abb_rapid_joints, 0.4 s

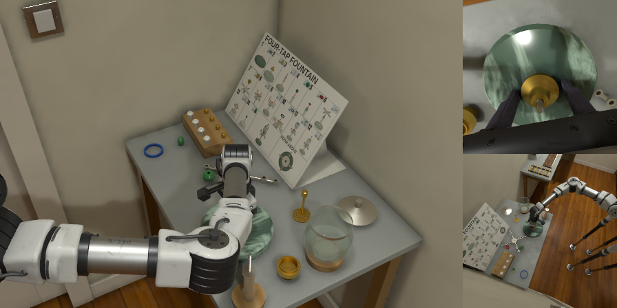R joints 36 83 -104 91 -98 76 -123, 770 90 47, 0 0 -100, 0 100 0, 70. Torso joints 676. Base. Camera 317 -633 1063, 38 63 -67, 85 -52 0
MoveAbsJ [35.8,83.0,-104.4,90.7,-97.8,75.9,-123.3], vmax, fine, tool0;
g_MoveTo 70.0;
Set_torso [675.6];
Set_base [0.0,0.0,0.0];

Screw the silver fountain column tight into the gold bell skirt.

MoveAbsJ [38.1,87.3,-101.2,94.7,-94.0,79.2,-122.9], vmax, fine, tool0;
